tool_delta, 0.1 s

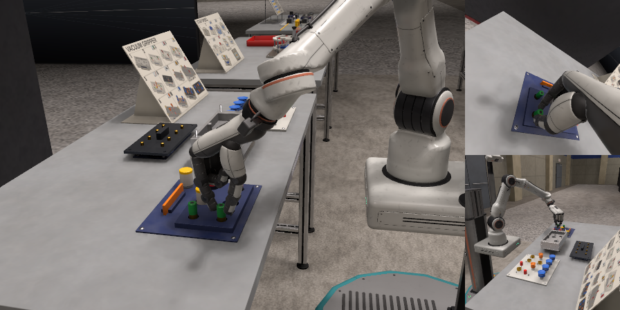R -41 423 817, 0 100 1, -85 0 52, 4, tips 22 48 177, 22 84 179, 9 62 105, -14 57 94, -30 56 84. Base. Camera 468, -1 37 93, 100 4 0

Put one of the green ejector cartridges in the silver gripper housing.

R500500500500500500496t501507497i501493497m500500496r500500496l500500497 B500500500
